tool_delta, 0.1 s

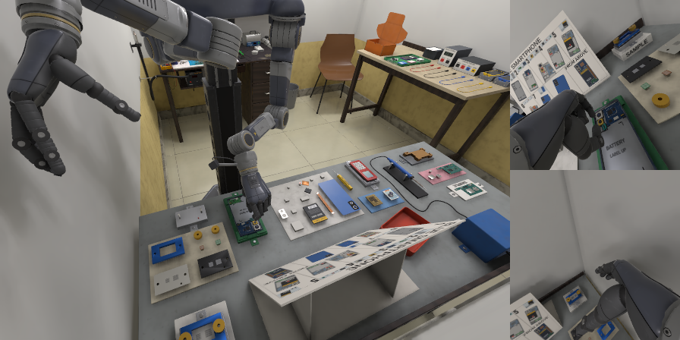R -217 183 261, 54 82 -21, -55 15 -82, 96, tips 15 -12 123, 21 106 124, 4 106 125, -13 107 122, -28 104 102. L -1 613 446, 5 98 -19, -38 19 90, 6, tips 17 -32 106, 18 -63 108, 7 -43 74, -10 -40 66, -21 -39 60. Base. Camera 654, 0 68 73, 100 -1 0

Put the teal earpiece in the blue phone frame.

R500500500 L501497484500500500499t500500500i500500500m500500500l500500500 B500500500
